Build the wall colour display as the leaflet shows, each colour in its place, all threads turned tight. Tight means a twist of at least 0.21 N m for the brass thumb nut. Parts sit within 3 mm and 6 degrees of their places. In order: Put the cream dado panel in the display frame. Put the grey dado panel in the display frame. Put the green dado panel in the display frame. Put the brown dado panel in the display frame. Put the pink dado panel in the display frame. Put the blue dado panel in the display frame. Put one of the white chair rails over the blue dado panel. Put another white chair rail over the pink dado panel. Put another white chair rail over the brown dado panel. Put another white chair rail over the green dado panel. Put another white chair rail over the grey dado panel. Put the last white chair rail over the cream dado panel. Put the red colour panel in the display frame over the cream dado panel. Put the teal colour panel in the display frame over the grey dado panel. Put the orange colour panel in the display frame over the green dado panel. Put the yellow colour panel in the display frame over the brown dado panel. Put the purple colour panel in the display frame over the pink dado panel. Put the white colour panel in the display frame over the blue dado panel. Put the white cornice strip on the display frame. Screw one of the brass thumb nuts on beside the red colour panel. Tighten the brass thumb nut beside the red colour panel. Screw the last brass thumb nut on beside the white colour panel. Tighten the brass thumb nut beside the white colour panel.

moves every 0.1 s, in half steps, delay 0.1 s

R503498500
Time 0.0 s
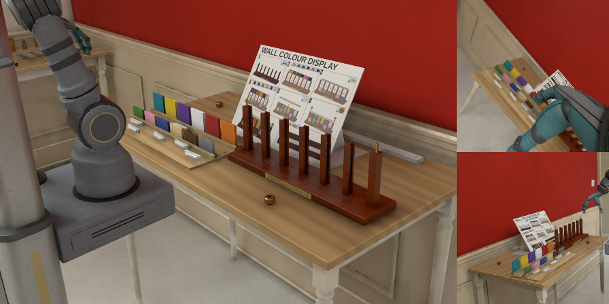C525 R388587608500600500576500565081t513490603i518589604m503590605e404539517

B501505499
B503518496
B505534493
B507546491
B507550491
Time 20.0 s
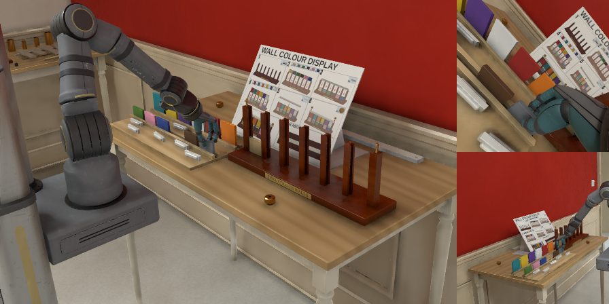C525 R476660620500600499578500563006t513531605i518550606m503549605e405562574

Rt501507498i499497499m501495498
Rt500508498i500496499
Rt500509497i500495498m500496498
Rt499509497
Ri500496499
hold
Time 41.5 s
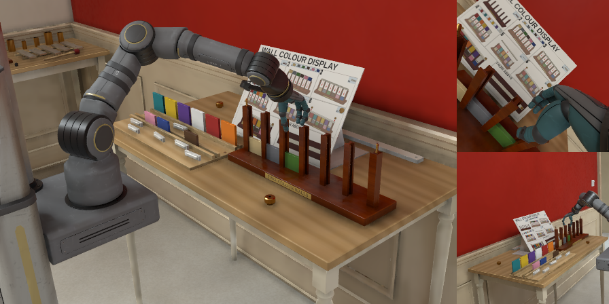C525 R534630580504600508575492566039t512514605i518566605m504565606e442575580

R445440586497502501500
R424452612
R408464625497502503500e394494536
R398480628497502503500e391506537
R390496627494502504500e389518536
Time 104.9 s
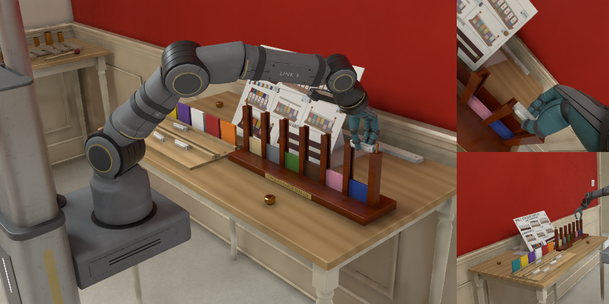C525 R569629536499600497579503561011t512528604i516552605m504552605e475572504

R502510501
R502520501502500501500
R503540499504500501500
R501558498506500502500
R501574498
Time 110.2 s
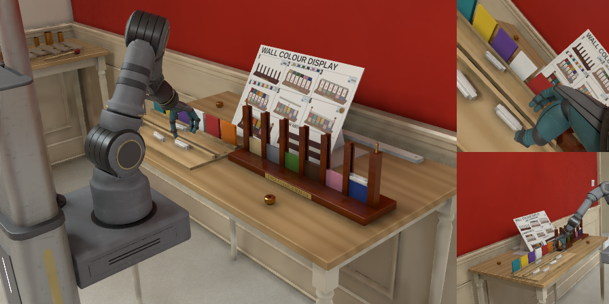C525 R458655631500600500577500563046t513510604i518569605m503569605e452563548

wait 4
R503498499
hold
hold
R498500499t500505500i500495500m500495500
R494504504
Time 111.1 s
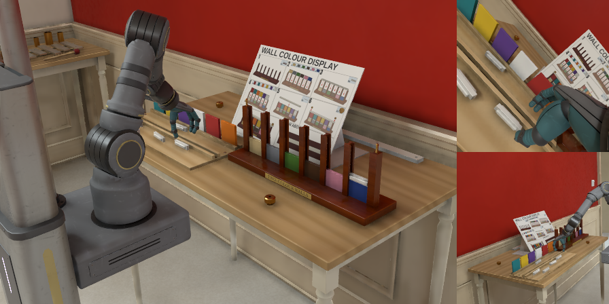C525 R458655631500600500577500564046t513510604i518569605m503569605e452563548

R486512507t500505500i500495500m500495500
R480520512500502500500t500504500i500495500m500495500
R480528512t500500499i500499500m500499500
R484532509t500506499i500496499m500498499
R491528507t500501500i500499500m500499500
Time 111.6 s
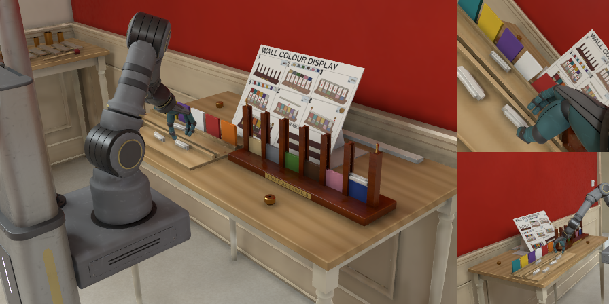C525 R455658632500600500577500563034t513516604i518562605m503562605e452565552

R495520502t500505500i500496500m500498500
R493512495t501512498i500491498m500495499
R489506489t500502500i500498500m500499500
R484502485t500497500i500503500
R482500484t499494501i500506501
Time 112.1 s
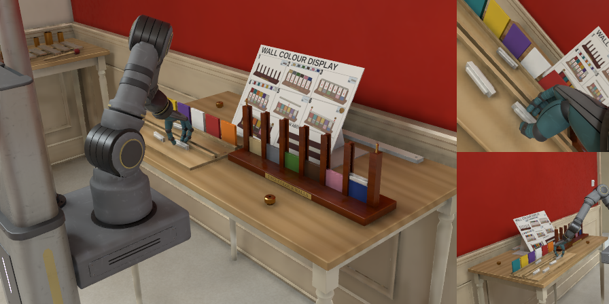C525 R453662632500600500578500563021t513524603i518556604m503559605e452566555

R481500482i500505501e498496493
R483500483
R496500494499500502500
R509500506
R513500510
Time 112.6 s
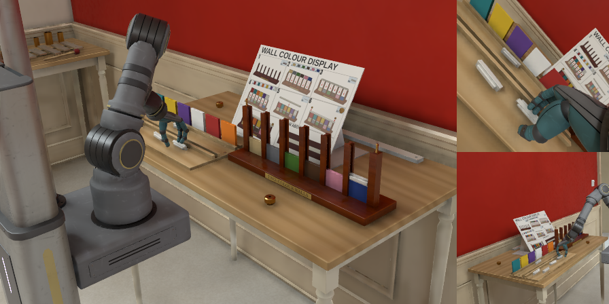C525 R450662630500600500577500563031t513519604i518562606m503562606e451566553

hold
hold
Rm500499500
Ri500500499
hold
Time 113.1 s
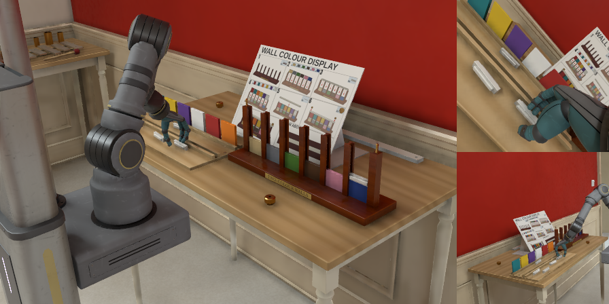C525 R451662631500600500577500563030t513518604i518562606m503561605e452566554

R504496501500502500500i500499500
R506492502500504500500
R509488506500506500500m500501500
R509488506500508500500
R509496506
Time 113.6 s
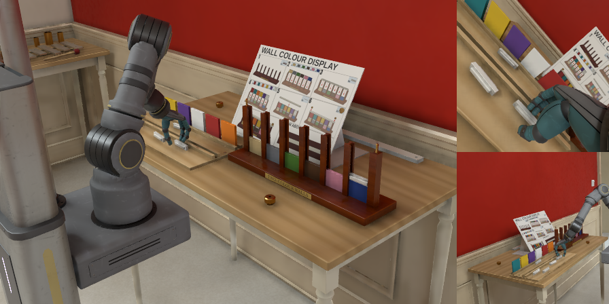C525 R452661632500600500579500562030t513518604i518561605m503560605e452566554

R509504506500506500500
R507510505
R504512501
R495510496
R489506489
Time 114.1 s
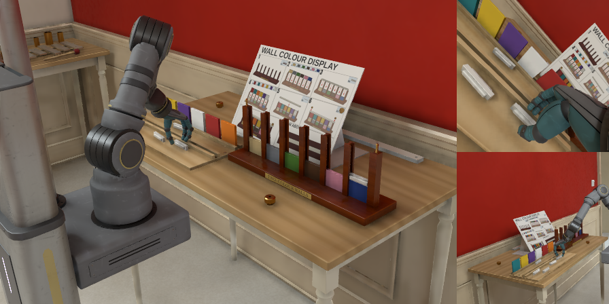C525 R453662633500600500581500559030t513518604i518561606m503561605e452568555

R485502488
R485500488
R485500488
R485500488
R499498497
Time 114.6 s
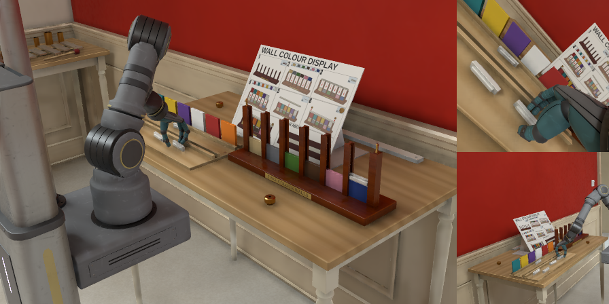C525 R450663631500600500581500559030t513518604i518561606m503561605e451567555

R512496507
R518496509
hold
hold
hold
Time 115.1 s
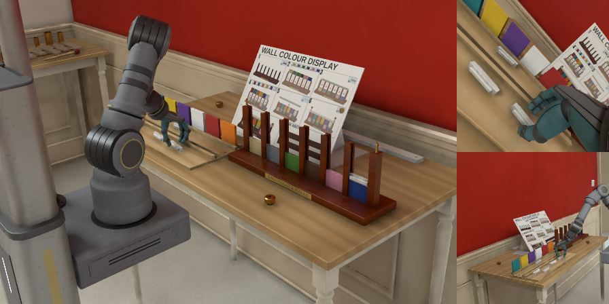C525 R451662631500600500581500559030t513518604i518561606m503561605e452567555

R502500501500502500500t500502500i500498500m500498500
R502502501500504500500t500505499i500496499
R501506498500508500500t500501500i500498500m500498500
R501506498500510500500t500505499i500495499m500498499
R503508499501510498500t501512497i500492498m500496498
R503508499500510500500t500499501i500501500m500499500
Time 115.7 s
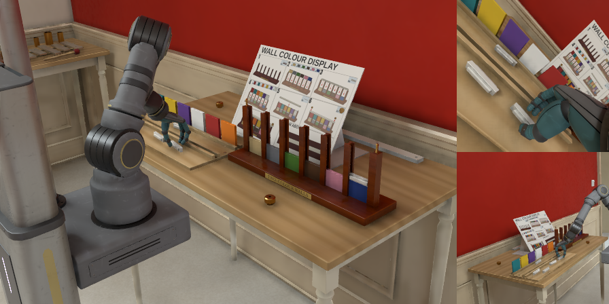C525 R451663631500600500583500555024t513521604i518558605m503559605e451568556

R503510499m500501501
R501508498500504500500t500492502i500506501
R500506500
Ri500501500
hold
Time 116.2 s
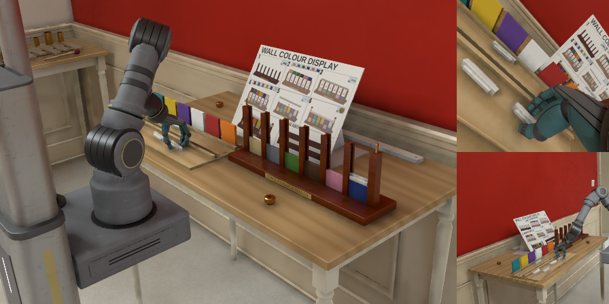C525 R451665631500600500586500552026t513520605i518559605m503559605e451569558

R503500499
hold
Rt500504500i500498500m500497500
Rt500506500i500496500m500495500
R503500497m500495500
Rt500505500i500496500m500495500
Rt500505500i500496500m500495500
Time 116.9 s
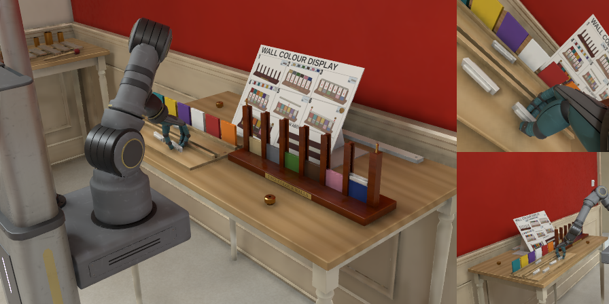C525 R451665631500600500586500552017t513525605i518555605m504554605e451569558

Ri500496500m500495500
Rt499500499i500496500m500500499
Rt500506498i500498499m500497498
Rt501515495i500493498m500495498
Rt502524491i499489495m500492497
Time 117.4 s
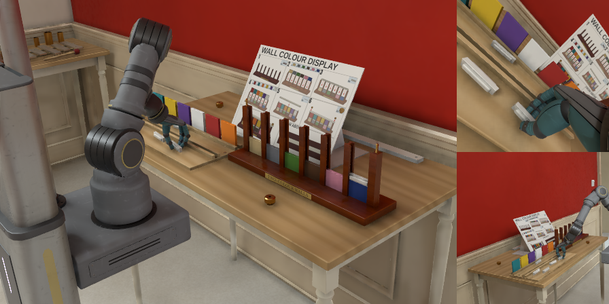C525 R452665631500600500586500552014t513526605i518552605m503552605e451569558

Rt502524491i499487495m500491497
R503488499t502522491m501491496
R505472498
R520446493
R537422487500498500500
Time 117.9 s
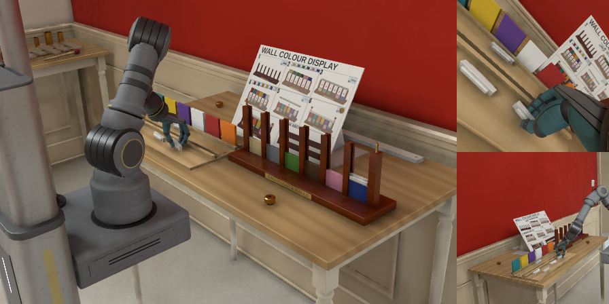C525 R452661631500600500586500552011t513528604i517552605m504552606e451567555

R564400480498498499500
R584388473498496499500
R599384466498496499500
R610388462496496499500
R618396456496496499500
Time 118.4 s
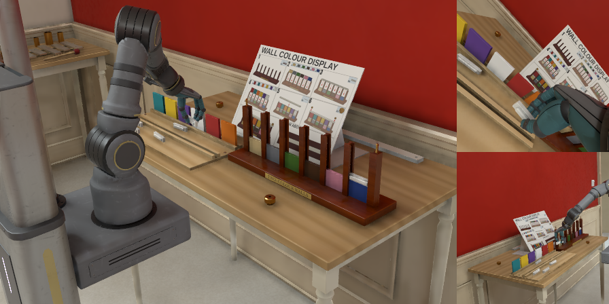C525 R468641626501600499585500553011t513528604i517552605m504552606e448559542

R622404452496496499500
R627412445497494497500
R629422439495494496500
R630436431495494496500
R631448423494494498500
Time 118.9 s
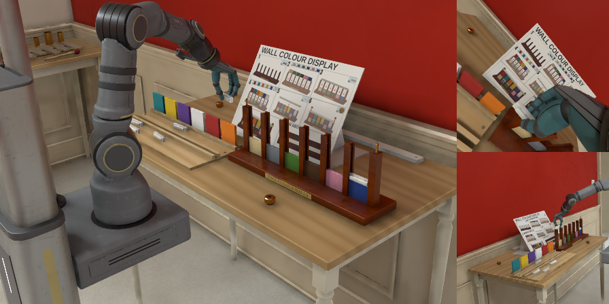C525 R497620613503600496582500557011t514528604i517552605m504552606e442554529

R631462412496494499500
R631474403497494497500
R625488395497494497500e526502478
R621498391495496496500
R615506384495496496500
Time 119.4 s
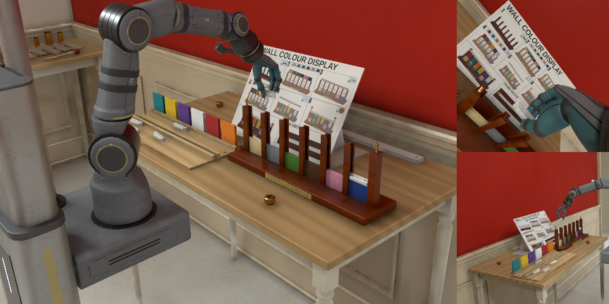C525 R525615592504600494580500560011t514528604i517552605m504552606e446555525

R609512382495496496500
R604516378497496497500
R601520374497496497500
R596524377
R589526384496496499500
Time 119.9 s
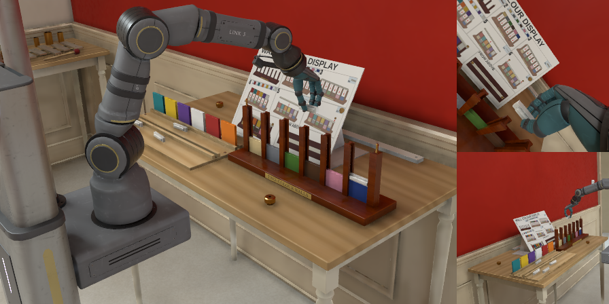C525 R546618568507599492578500562011t514528604i517552605m504552606e454557520

R573528402e550526455
R553528424
R531526454
R515524478
R505518493
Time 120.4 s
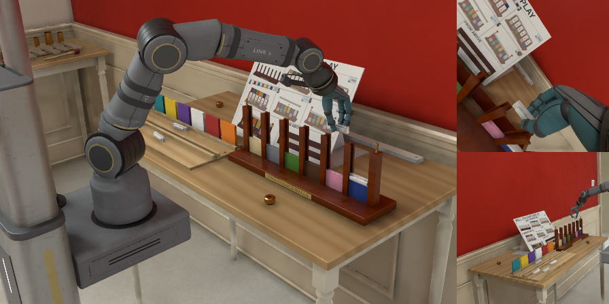C525 R559624550507599490577501563011t514528604i517552605m504552606e464562511

hold
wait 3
Rt501521492m500491496
hold
R501500503
hold
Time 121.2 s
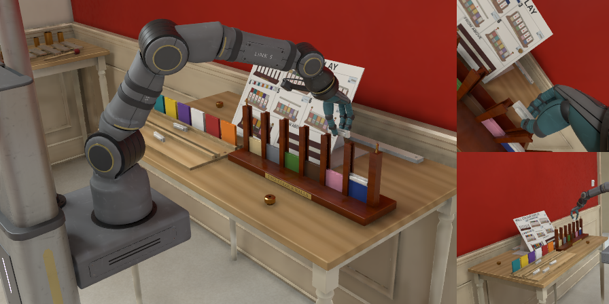C525 R559625550507599490577501563011t513528604i517552605m504552606e464562511

R499500502
hold
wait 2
R500500500500498500500
R500502500497494501500
R498506499497490501500
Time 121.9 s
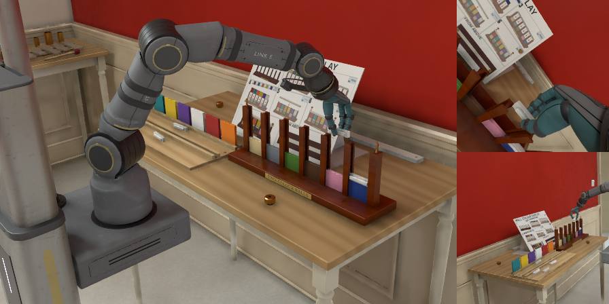C525 R559625550507599490577501564011t513528604i517552605m504551605e464562511

R498508499497492501500
R498512499
R500512500
R499508502
R499506504503500503500
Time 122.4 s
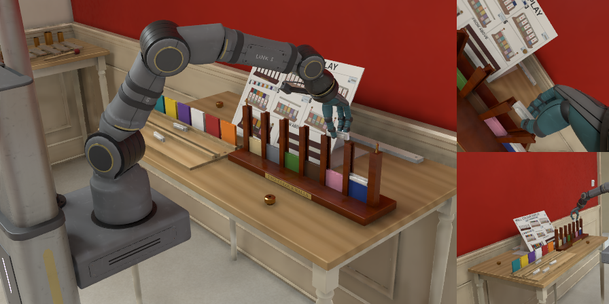C525 R558627550507599489574502567011t513528604i517552605m504551605e465563511

R499504502508500507500
R501506498513500511500
R503508497513500511500
R503506499510500508500
hold
